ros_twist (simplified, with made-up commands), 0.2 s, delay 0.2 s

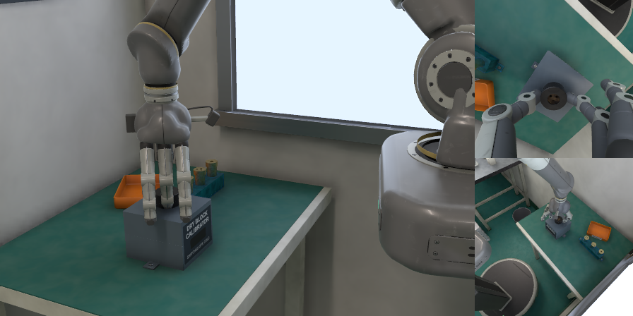R 544 -180 974, 0 0 -100, -37 93 0, 41, tips 0 -34 175, 30 95 176, 0 31 177, -30 94 176. Camera 185 715 1377, 23 -91 -33, -97 -24 -2

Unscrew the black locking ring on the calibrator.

twist: {linear: {x: -0.004, y: 0.003, z: 0.000}, angular: {x: 0.01, y: 0.00, z: -0.14}}
gripper: {position: 0.036}
thumb: {thumb_x: 0.000, thumb_y: -0.110, thumb_z: 0.035}
index: {index_x: 0.000, index_y: 0.000, index_z: 0.000}
middle: {middle_x: 0.000, middle_y: 0.166, middle_z: 0.060}
ring: {ring_x: 0.000, ring_y: 0.000, ring_z: 0.000}
